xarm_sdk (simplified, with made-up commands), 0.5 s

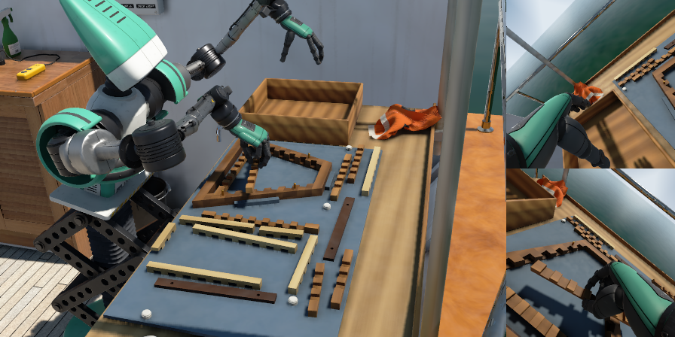R 428 100 931, -4 10 -99, 98 18 -2, 1, tips 14 32 125, 21 61 125, 6 34 76, -12 62 122, -19 33 63. L 462 473 1101, 0 0 -100, -100 0 0, 96, tips 15 12 123, 21 -106 124, 4 -106 125, -12 -107 122, -28 -104 102. Base. Camera 917 -1235 1677, -31 82 -48, 95 32 -6
right.set_servo_cartesian([428.2, 99.7, 930.9, -178.8, -6.2, 100.4])
right.set_gripper_position(5)
right.move_thumb(13.8, 32.0, 125.1)
right.move_index(20.5, 60.8, 125.4)
right.move_middle(5.6, 34.5, 75.9)
right.move_ring(-12.5, 62.1, 122.0)
right.move_little(-18.7, 33.4, 62.5)
left.set_servo_cartesian([462.1, 473.1, 1101.4, 179.8, 0.0, -89.9])
left.set_gripper_position(850)
left.move_thumb(15.1, 12.0, 123.1)
left.move_index(21.1, -105.7, 124.2)
left.move_middle(4.0, -106.2, 125.3)
left.move_ring(-12.5, -106.9, 121.5)
left.move_little(-28.1, -104.4, 102.2)
base.move(0.0, 0.0, 0.0)

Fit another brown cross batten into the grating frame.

right.set_servo_cartesian([426.0, 143.6, 914.0, -179.2, -6.4, 92.9])
right.move_thumb(14.5, 40.0, 123.2)
right.move_index(20.3, 54.7, 123.5)
right.move_middle(5.6, 34.1, 76.5)
right.move_ring(-12.4, 61.7, 121.7)
right.move_little(-18.5, 33.2, 62.9)
left.set_servo_cartesian([461.8, 473.1, 1101.1, 179.9, -0.1, -89.9])
base.move(0.0, -0.1, 0.0)
